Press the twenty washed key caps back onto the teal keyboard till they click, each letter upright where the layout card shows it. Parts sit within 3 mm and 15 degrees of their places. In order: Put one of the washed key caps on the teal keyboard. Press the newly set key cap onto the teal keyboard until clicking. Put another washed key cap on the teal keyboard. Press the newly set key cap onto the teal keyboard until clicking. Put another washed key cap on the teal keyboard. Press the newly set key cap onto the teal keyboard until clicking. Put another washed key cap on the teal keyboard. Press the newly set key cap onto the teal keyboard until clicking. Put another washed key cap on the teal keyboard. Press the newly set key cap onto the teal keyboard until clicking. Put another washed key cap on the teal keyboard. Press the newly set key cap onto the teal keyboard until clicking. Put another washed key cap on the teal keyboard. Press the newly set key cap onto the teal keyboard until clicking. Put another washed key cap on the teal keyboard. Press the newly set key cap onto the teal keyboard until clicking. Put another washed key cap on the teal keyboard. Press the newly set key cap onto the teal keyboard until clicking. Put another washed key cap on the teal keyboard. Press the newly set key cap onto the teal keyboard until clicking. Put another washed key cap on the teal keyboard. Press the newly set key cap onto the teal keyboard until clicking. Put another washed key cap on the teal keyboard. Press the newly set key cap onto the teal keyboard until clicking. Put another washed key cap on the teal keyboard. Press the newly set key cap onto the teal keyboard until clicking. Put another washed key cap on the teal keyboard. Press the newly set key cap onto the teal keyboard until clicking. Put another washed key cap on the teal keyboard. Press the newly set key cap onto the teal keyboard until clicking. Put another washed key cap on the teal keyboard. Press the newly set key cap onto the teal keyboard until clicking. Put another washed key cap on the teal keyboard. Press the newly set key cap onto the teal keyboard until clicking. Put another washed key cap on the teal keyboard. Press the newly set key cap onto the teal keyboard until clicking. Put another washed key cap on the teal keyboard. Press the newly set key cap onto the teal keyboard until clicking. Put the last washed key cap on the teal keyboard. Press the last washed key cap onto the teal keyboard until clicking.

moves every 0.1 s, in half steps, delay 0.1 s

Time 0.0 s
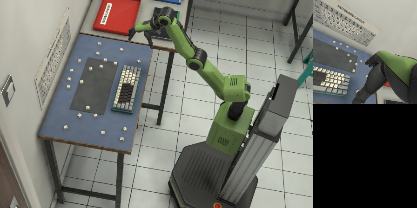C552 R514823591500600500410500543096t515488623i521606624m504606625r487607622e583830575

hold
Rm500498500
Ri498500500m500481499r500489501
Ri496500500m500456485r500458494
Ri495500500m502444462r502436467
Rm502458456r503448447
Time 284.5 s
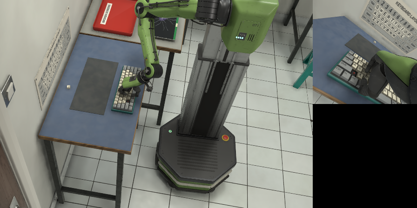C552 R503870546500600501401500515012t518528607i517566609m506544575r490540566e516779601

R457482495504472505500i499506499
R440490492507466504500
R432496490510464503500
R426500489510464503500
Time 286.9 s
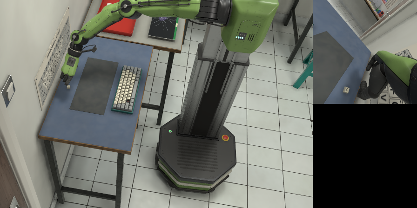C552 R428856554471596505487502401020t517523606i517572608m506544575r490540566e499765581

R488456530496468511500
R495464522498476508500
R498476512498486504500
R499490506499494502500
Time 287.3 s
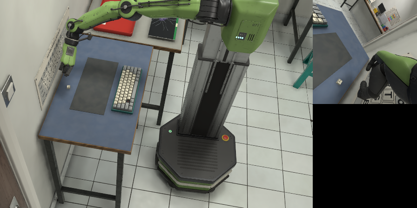C552 R426847560465594496508499400020t517523606i517572608m506544575r490540566e499766580

hold
hold
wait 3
R500506500e500508500
R500520500e500522500
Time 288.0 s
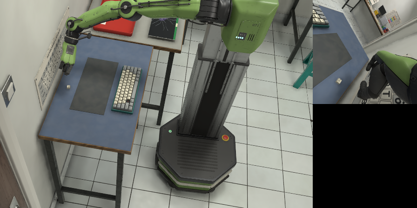C552 R426847560464593496509499400020t517523606i517572608m506544575r490540566e499766580

R500536500e500536500
R500548500e502546501
R500558500e504550502
R498554499e502550501
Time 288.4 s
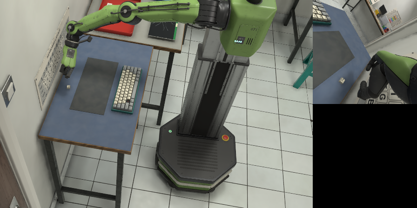C552 R426855560464593496509499400020t517523606i517572608m506544575r490540566e499776581

R498550499e502548501
R498546499e500546500
R500548500e502548501
R497548501e500546500
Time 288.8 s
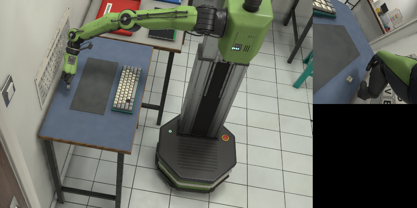C552 R426865560464593496509499400020t517523606i517572608m506544575r490540566e500784581

R497548501e500546500
R498542499e500544500
R498530499e497538496
R497514501
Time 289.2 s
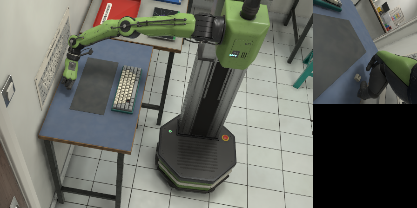C552 R426876560464593496509499400020t517523606i517572608m506544575r490540566e499795580

hold
hold
hold
hold
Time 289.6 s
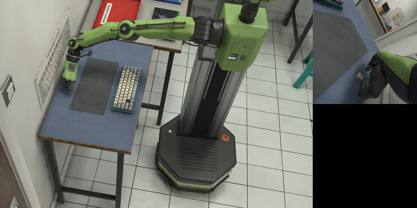C552 R425876560464593496509499400020t517523606i517572608m506544575r490540566e499796580

R502506501500502500500t500502500i500497500
R504512502t501505500i501495500
R504514500501502503500
R503514499501504503500i500496500
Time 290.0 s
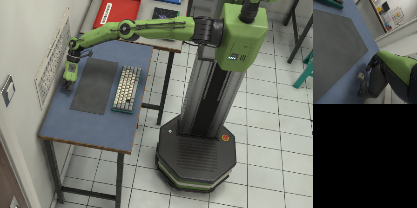C552 R426878560464593496508499400016t517525606i517568608m506544575r490540566e500797581

R501512498i500498500
R500508500502502501500i500499500
R500504500t499500499i500497499m500500499r500500499
Rt500501500i500499500m500499500r500500501
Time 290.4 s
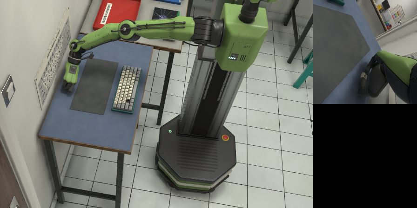C552 R426880560463593497506500400012t518528606i517566608m506544575r490540566e500797581

Rt500501499i501498499m500500499r500500499
Rt500503500i500496500m500500501r500500501
Rt500504500
Rt500504501i500496501
Ri501495500
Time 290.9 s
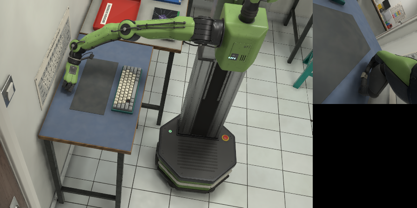C552 R426880560463593498506500400007t517530606i518562607m506543574r490540566e500797581

Rt500503500i501495500
Rt500501500i500499500
Rt500501498i500498498m500500499r500500499
Rt501503497i501496497m500500497r500500497
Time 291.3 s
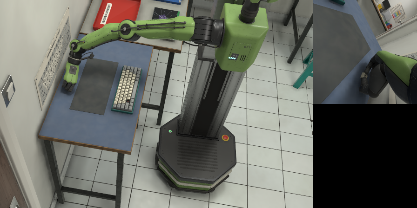C552 R426880560463593498506500400004t517532607i518559608m506543575r490540566e500797581

hold
Rt500504498i501494498m500500497r500500497
Rm500500497r500500497
Rm500500497r500500497
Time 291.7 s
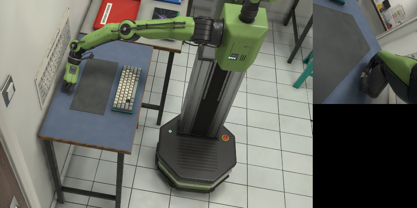C552 R426880560463593498506500400004t518533606i519559608m506544571r490540563e500797581

Rm500500497r500500497
hold
R500494500m500500497r500501497e500494500
R500482500e500482500
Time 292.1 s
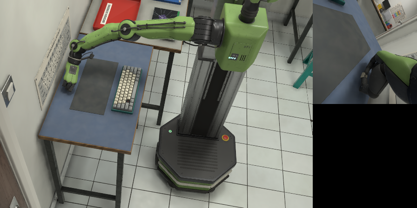C552 R426880560463593498506500400004t518533606i518559608m506544568r490540560e500797581

R500466500m500500497r500501498e500468500
R502454501e500458500
R503444499m500501497r500501499e498452499
R503444499e498452499
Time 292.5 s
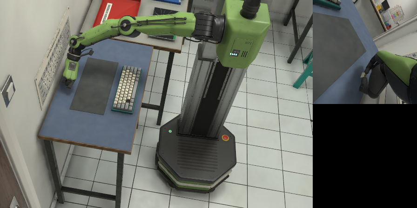C552 R426871560463593497507500400004t518533606i518559609m506544564r490541557e500788581

R503448499e498454499
R503454499i501494497r500501499e500456500
R503452499e500456500
R503452499e500456500
